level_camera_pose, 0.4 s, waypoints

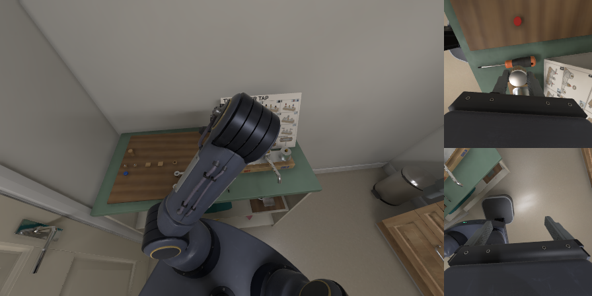R 470 298 99, 0 100 0, 90 0 -43, 110. L 7 595 442, 0 100 0, 12 0 99, 37. Base. Head 25 52. Camera 1584, 0 78 62, 100 0 0
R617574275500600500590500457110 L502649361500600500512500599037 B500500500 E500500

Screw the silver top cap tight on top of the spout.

R618574275 L539642365500600501491499600000
